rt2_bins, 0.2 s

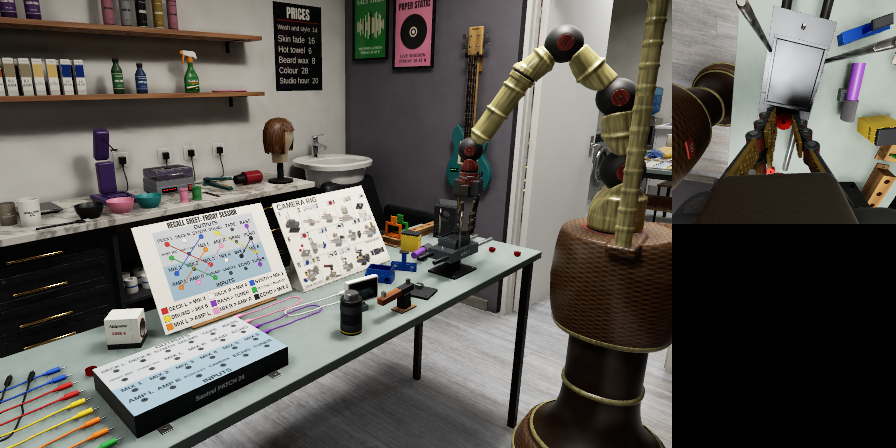R 464 172 140, 0 1 -100, 99 14 0, 23. Base. Camera -264 1743 629, 62 -74 -27, -77 -64 -1

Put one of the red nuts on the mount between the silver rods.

0 128 128 125 128 128 128 231 128 128 128
